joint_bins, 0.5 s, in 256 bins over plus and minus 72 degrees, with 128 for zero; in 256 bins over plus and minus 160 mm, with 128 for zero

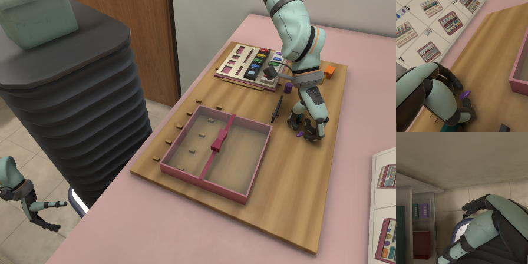R joints -27 13 -19 64 -143 1 -79, 136 -236 551, 67 57 -47, -5 -60 -80, 81, tips 13 -10 103, 18 89 104, 3 90 105. L joints 52 52 -72 70 82 -30 29, 566 263 815, -6 -18 -98, -97 23 2, 10, tips 14 -23 90, 15 -55 92, 5 -37 63. Torso joints 314. Base. Camera 661 -176 1255, -47 48 -74, 74 68 -2

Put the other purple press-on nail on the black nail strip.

128 128 128 128 128 128 128 255 128 128 128 128 128 128 128 128 128 128 127 128 127 128 129 127 12 128 124 128 128 131 128 128 128 128 128 128 128 128
